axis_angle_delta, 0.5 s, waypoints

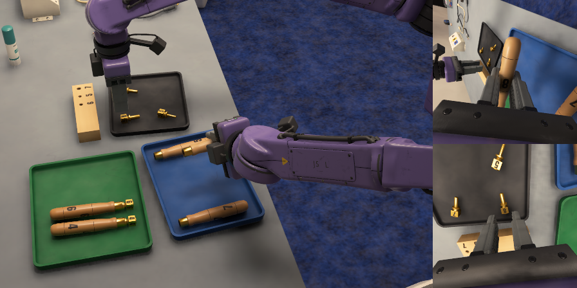R 617 -498 60, 0 0 -100, 19 98 0, 26. L 515 -242 115, 0 -83 -56, 1 56 -83, 21. Camera 901 636 976, -30 -68 -67, -91 41 -1

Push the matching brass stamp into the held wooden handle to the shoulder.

right position: 0.0 0.0 -4.3
left position: 0.0 0.0 0.0; gripper: 0.0
